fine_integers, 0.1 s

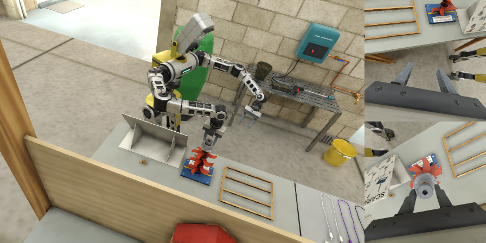R 519 -256 302, 0 0 -100, 98 18 0, 47. L 576 145 219, -1 -50 -87, -100 1 0, 60. Base. Camera 812 -1104 1169, -37 65 -66, 76 62 18
51947,-25556,30159,-20087,-24138,-1,4665,57583,14486,21903,19166,-19334,5135,6043,0,0,0

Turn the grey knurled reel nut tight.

51948,-25556,30159,-13897,-28160,4,4664,57577,14491,21904,19168,-19333,5136,6043,-9,4,-2
